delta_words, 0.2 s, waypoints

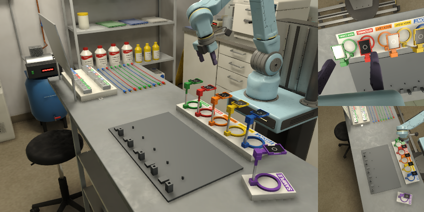R 218 339 1095, 36 93 11, 51 -10 -85, 72. Base. Camera 612, 0 44 90, 100 1 0

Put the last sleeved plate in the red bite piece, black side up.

done
